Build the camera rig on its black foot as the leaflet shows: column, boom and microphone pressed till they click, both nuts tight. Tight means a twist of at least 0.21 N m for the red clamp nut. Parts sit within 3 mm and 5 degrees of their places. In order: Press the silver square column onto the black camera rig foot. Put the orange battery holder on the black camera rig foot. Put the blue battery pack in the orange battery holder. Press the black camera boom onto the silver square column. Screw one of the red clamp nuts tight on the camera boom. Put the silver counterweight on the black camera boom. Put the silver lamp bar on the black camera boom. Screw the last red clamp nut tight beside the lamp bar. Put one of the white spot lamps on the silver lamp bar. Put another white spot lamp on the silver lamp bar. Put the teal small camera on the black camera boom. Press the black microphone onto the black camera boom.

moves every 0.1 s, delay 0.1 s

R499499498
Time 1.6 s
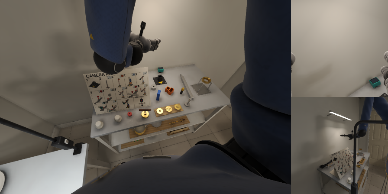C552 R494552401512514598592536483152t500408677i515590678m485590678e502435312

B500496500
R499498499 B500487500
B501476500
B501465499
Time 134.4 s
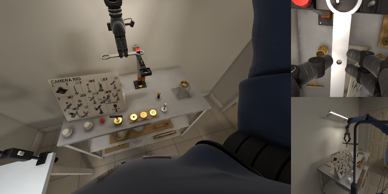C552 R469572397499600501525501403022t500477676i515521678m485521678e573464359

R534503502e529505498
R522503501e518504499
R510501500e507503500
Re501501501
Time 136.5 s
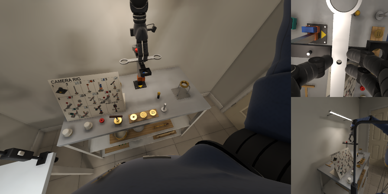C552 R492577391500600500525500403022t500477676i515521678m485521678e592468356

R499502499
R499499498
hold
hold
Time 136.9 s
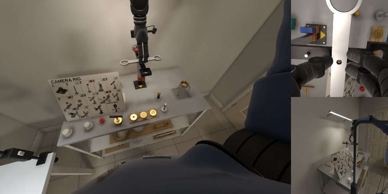C552 R492578391500600500525500403022t500477676i515521678m485521678e592467356

hold
R499501499
R499503499
R499504498
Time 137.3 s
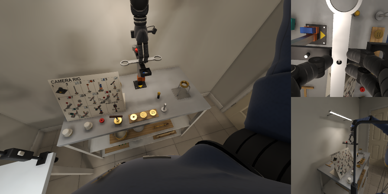C552 R492580391500600500525500403022t500477676i515521677m485521678e592468356

R499504498
R499504499
R499504499
R499504498
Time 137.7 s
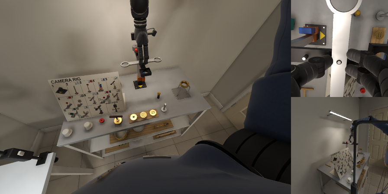C552 R492581391500600500525500403022t500477676i515521677m485521678e592469357

R499498499
hold
hold
hold
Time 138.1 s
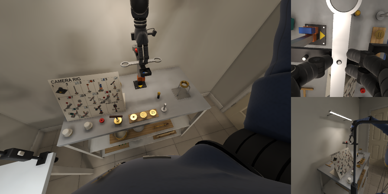C552 R492581391500600499525500403022t500477676i515521677m485521678e592469357

R499499498
hold
Rt500515495i500487496m500487496
R498498498t500504499i500496499m500496499
Rt500499500i500501500m500501500
Rt500498500i500502500m500502500
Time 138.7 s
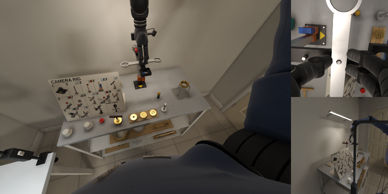C552 R492581391500600500525500403025t500475676i515522678m485522678e592469357

R499498499t500498500i500503500m500503500
Rt500495500i500506500m500506500
Rt500495500i500507500m500507500
Rt500496500
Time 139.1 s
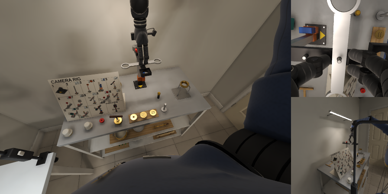C552 R492581391500600500525500403035t500471676i515528678m485528678e592469357

Rm500503500
R499497498t500495500i500505500m500505500
R499494498t500491500i500509500m500509500
R498489498501499500500
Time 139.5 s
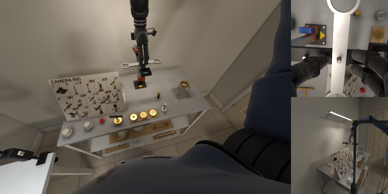C552 R492580391500600500525500403047t500465676i515534678m485534678e592469357

R495482494502496501500t500495500
R488479487504494502500
R478484478508490503500
R469492470510486504500e494490494
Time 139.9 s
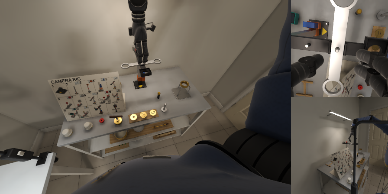C552 R487573386497600506534507406057t500460676i515539678m485539678e592465353

R464500466511484504500e489491497
R462506465512483504500e486495501
R462511465511482504500e482498504
R462513466510482504500e478499506
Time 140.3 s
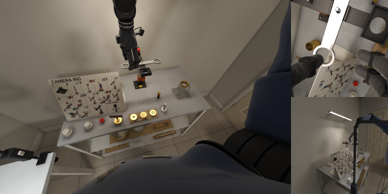C552 R471575372488597522556525421057t500460676i515539678m485539678e584460353

R461515467509483504500e473500508
R461518468507483503500e468502509
R462521469506482501500
R463524471505482500500
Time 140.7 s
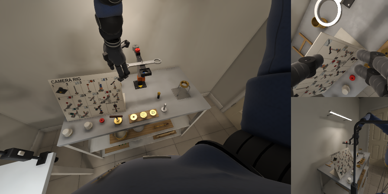C552 R454583359478593529573535442057t500460676i515539678m485539678e568460356

R465527473504483500500
R467530474502483499500e459514512
R469534476501483497500
R470536477500483495500
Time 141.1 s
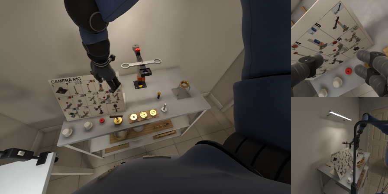C552 R440597348474593527586535464057t500460676i515539678m485539678e548464361

R473539478499483494500
R476541480497483493500e460527513
R479542480496483492500e461528512
R480542480496483492500e460529510
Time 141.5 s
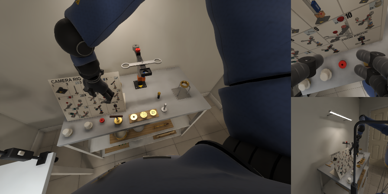C552 R429615339479596517596523486057t500460676i515539678m485539678e528475365

R482543480495482490500e458530508
R483543480494482489500e457531505
R485542481494484490500e458530502
R487538482495486491500
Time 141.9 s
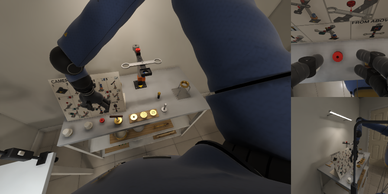C552 R422637330494600504599506514057t500460676i515539678m485539678e509488367

R491528486496489492500
R494517490497493495500
R497507495499496498500
hold
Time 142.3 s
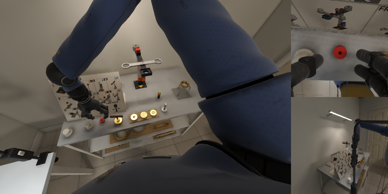C552 R420643326500600500597500523057t500460676i515539678m485539678e499494366

hold
hold
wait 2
R500499500
hold
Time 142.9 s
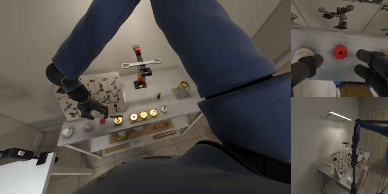C552 R420643326500600500597500523057t500460676i515539678m485539678e499494366

hold
R500501498t500501500m500499500
R500509498500501500500t500505500i500495500m500495500
R499517498
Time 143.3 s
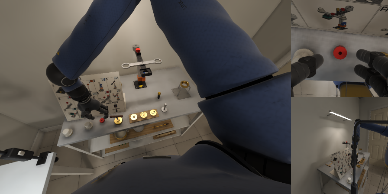C552 R420644326500600500597500523056t500460676i515539678m485538678e498495366

R499525498t500505500i500495500m500495500
R499527498t500505500i500495500m500495500
R500521498t500505500i500495500m500495500
R499511499t500505500i500495500m500495500
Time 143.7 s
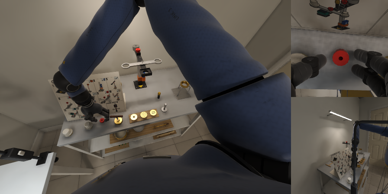C552 R420655326500600500597500522043t500467676i515532678m485532678e494504368

R500504499t500505500i500496500m500495500e498503500
Rt500505500i500496500m500495500
Rt500505500i500496500m500495500
Rt500505500i500496500m500495500
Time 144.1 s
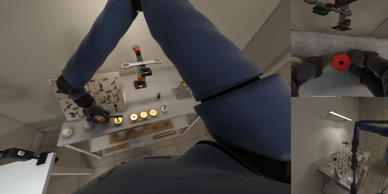C552 R420657326500600500598500522031t500473676i515527678m485526678e494504368

Rt500505500i500496500m500495500
Rt500505500i500496500m500495500
Rt500499500i500496500m500500499
Rt500505498i500497499m500496498
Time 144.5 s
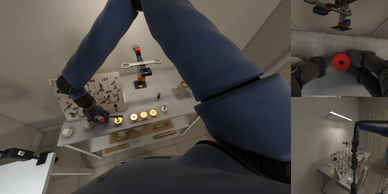C552 R420657326500600500598500522024t500477677i515523678m485522678e494504368

Rt500516494i500490496m500488496
Rt500524490i500484494m500482494
Rt500518492i500487495m500486495
Rm500485495
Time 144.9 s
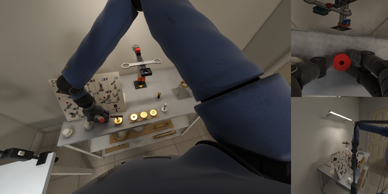C552 R420657326500600500598500522020t500479676i515522678m485521678e494504368

Rt500517493i500486495
hold
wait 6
R500496499
R500491499
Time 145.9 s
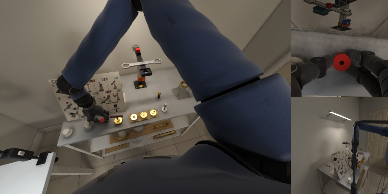C552 R420657326500600500598500522020t500479676i515522677m485521678e494504368

R501481500500499500500
R503471502500498500500
R506460506500495500500
R510454508500493499500e524464494
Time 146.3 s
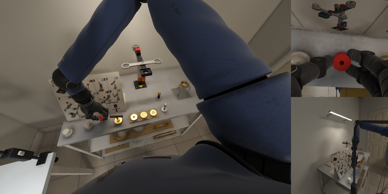C552 R421645327499600500597501526020t500479676i515522677m485521678e500495367

R514451511500491499500t500518493i500485495m500484495e529461492
R518451512500490499500t500521491i500483494m500482494e535462493
R522453514500490499500t500523490i500481493m500480493e539466494
R525456516499490499500t500525489i500480493m500479492e542468494
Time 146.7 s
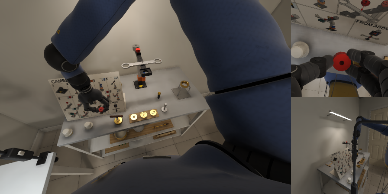C552 R429624333500600501592500540020t500479676i515522677m485521678e515478363

R529460518499490499500
R532462519500489499500
R535465520500489499500
R535466521500490499500
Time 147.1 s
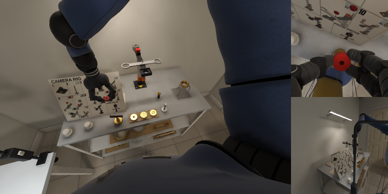C552 R443607342500600501584500554019t500480676i515522678m485521678e536465360

R536467521500490499500e546479488
R536468522500489499500e545479486
R535468524500489499500e544482486
R535468525500490498500e543485485
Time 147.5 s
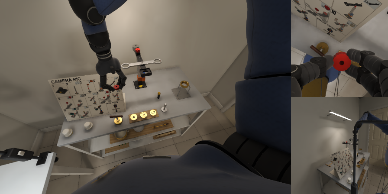C552 R459594352500600501574500567019t500480676i515522678m485521678e557457354

R534468525500490498500e540487484
R533468525500490499500e539487483
R532468527500490499500e536488482
R532469529501490499500e532490482
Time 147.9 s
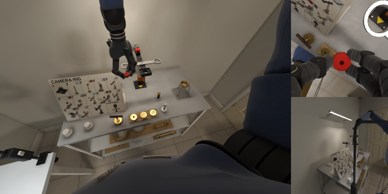C552 R474580363500600501563499578019t500480676i515522678m485521678e574451346

R532472531501489499500e529492483
R532476532501489499500e524493486
R530485533501490499500e519498491
R527494532501491499500
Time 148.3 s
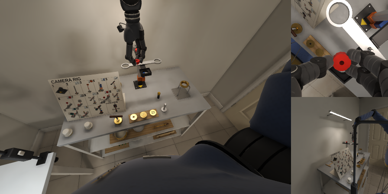C552 R488571378500600501549499587019t500480676i515522678m485521678e587448340

R519501525501494499500
R512503516501496499500
R505503506
R501500500
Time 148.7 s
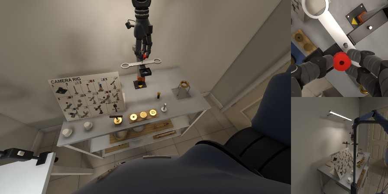C552 R495572386500600502543498590019t500480676i515522678m485521678e590449340

hold
hold
hold
hold
R498499499
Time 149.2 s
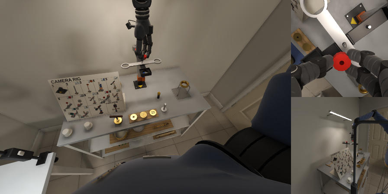C552 R495572386501600502543498590019t500480676i515522678m485521678e590449340

hold
hold
R499498498
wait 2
R496501502
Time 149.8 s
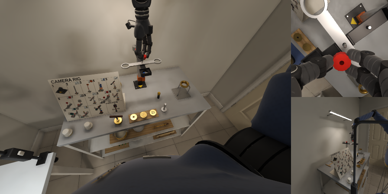C552 R495572386501600502543498590019t500480676i515522678m485521678e589449340

R492504506500499500500
R491507508
R492508507
R495507503
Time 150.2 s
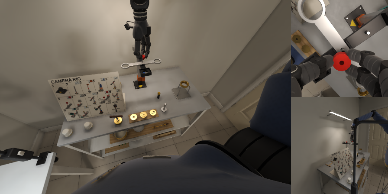C552 R492574389501600502543498590019t500480676i515522678m485521678e586451343

R498504500
R499501498
hold
hold
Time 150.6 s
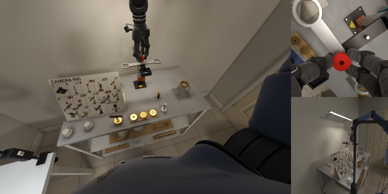C552 R491576390501600502543498590019t500480676i515522678m485521678e585452344

R499499499
hold
R499501499
R499503499
R499504498t500524490i500480492
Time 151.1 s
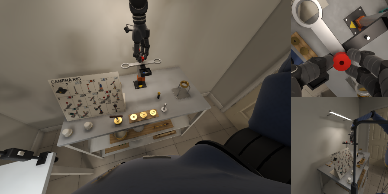C552 R491578390501600502543498590019t500480676i515522678m485521678e585452345

R499505498
R499505498
R499505498
R499504498
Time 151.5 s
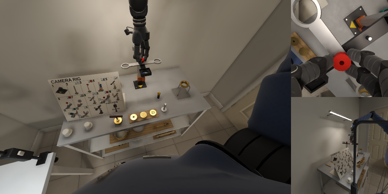C552 R491579390501600502543498590019t500480676i515522677m485521678e585453346

R499506498e498503504
R499508498e498504504
R499499499e502504502
R499498499t500524488i500481493e503504503
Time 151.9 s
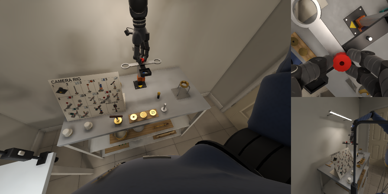C552 R491579390501600503543497590019t500480676i515522677m485521678e585453346

hold
hold
hold
hold
R498500498500520500500
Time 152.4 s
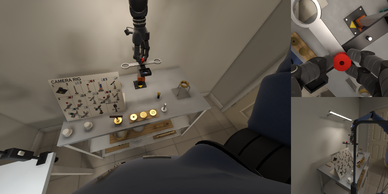C552 R491579390501600502543498590019t500480676i515522677m485521678e585453346

R498500499500540501500
R498500500500547501500e506513510
R498500499500547501500
R498500499501547501500
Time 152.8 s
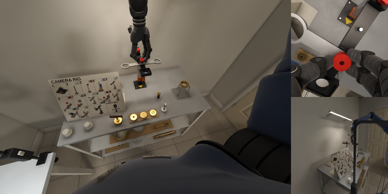C552 R491579390501600502588499547019t500480675i515522677m485521678e587457349

R499500500501548501500e506512509
R499500500501548501500
R499500499500548501500
R499500500500548501500e507513508
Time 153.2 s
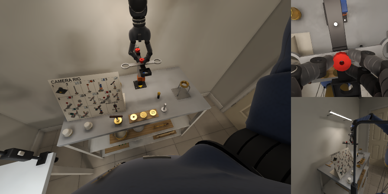C552 R491580391501600502599500486019t500480675i515522677m485521678e589462353

R500500499501548501500
R500500499501548501500e506511507
R500500499501548501500
R500500498501548501500
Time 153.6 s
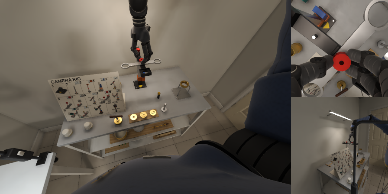C552 R491579391500600502565501424019t500480675i515522677m485521677e591466355

R500500498501548501500e506512507
R500500498501548501500
R500500498501547501500e505510506
R500500498501548501500
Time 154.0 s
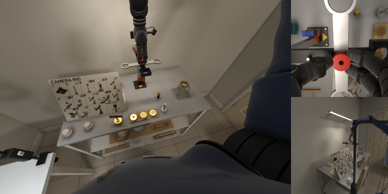C552 R491580391500600502499502400019t500479676i515521677m485520677e593470357

R500500497501548501500e504511506
R500500497501548501500
R500500497501548500500e503509505
R500500496500548500500
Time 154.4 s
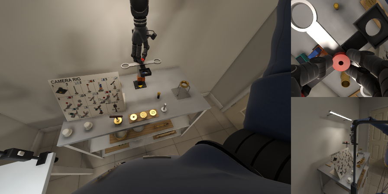C552 R492579391500600503433502426019t500479676i515521677m485520677e594474359

R499500496500547501500e502509505
R500500496501546501500i500483494m500482493e503508504
R500500496501545500500e499499500
R499500496500545500500e497492496
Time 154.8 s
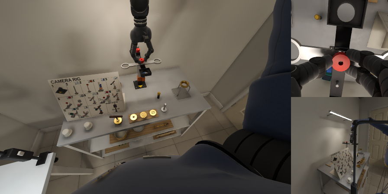C552 R492579391500600503401500486019t500478676i515521677m485520677e595475360

R499500496500546501500e499498499
R498500496501548501500e502507504
R498500496501548501500e501510506
R498500496500547501500e501510506
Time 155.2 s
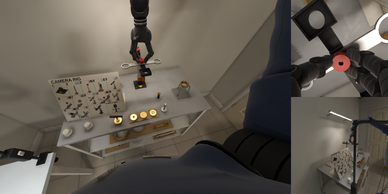C552 R492580390500600503416499554019t500479676i515521677m485520677e595475360

R498500496500546501500e500509506
R497500496500543500500e499504503
R497500496500529500500e498499500
R498500497e500499499
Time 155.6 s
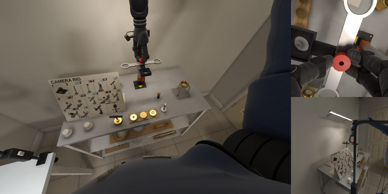C552 R492580390501600502465498594019t500479675i515521677m485521677e594475361

R498500497500502500500
Rt500525489m500479492
Rt500521492i500484495m500482494
R498500498498501500500t500509497i500493498m500492498e500501501
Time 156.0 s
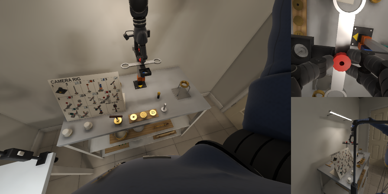C552 R492579390501600503470498595020t500480675i515522677m485521678e594475360

R497500498497500501500t500499500i500501500m500501500e499496498
R497500498497485501500t500498500i500502500m500502500e497488493
R498500498498466500500t500497500i500503500m500503500
R499499498500456500500i500503500m500502500e498491494
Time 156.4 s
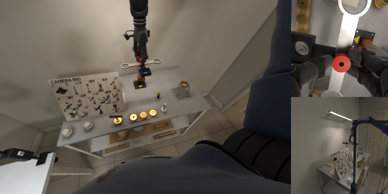C552 R491580390500600499448501585025t500477676i515524677m485525678e592471358

R500499499500453500500i500501500
R501498500500452500500t500499499e499492495
R501499501499452500500
R500498500500453500500e498492494
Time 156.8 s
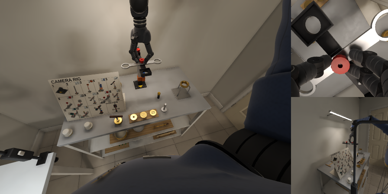C552 R492580390501600500404501530029t500475675i515526677m485526678e592467356

R499499500500454500500
R499498499500455500500
R499498500500456500500
R499499500500455500500
